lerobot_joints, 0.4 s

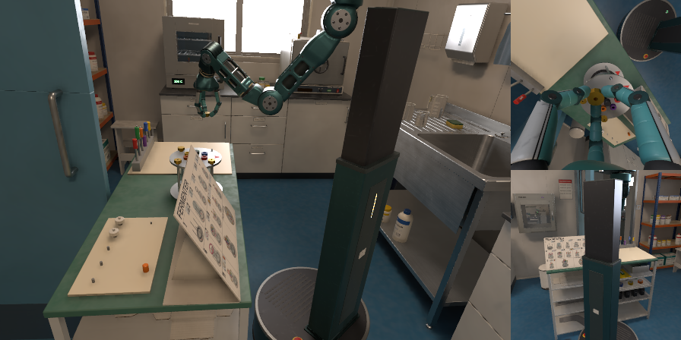R joints -41 30 102 -34 -105 -140, 465 251 301, 0 0 -100, -96 29 0, 21, tips 0 -18 152, 16 9 152, -16 9 152. Torso joints 827. Base. Camera -578 985 655, 65 -63 -43, -68 -73 5
{"j1.pos": -40.5, "j2.pos": 30.0, "j3.pos": 102.1, "j4.pos": -34.1, "j5.pos": -105.1, "j6.pos": -139.7, "grip.pos": 14, "thumb_x.pos": 0.0, "thumb_y.pos": -18.2, "thumb_z.pos": 152.0, "index_x.pos": 16.1, "index_y.pos": 9.3, "index_z.pos": 152.1, "middle_x.pos": -16.3, "middle_y.pos": 9.4, "middle_z.pos": 152.2, "t1.pos": 826.7, "forward.pos": 0.0, "left.pos": 0.0, "turn_left.pos": 0.0}

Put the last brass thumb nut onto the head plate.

{"j1.pos": -41.9, "j2.pos": 27.5, "j3.pos": 103.2, "j4.pos": -33.9, "j5.pos": -104.0, "j6.pos": -138.9, "grip.pos": 4, "thumb_x.pos": 0.0, "thumb_y.pos": -6.9, "thumb_z.pos": 146.7, "index_x.pos": 5.2, "index_y.pos": -1.6, "index_z.pos": 145.2, "middle_x.pos": -6.3, "middle_y.pos": 0.4, "middle_z.pos": 146.2, "t1.pos": 826.7, "forward.pos": 0.0, "left.pos": 0.0, "turn_left.pos": 0.0}
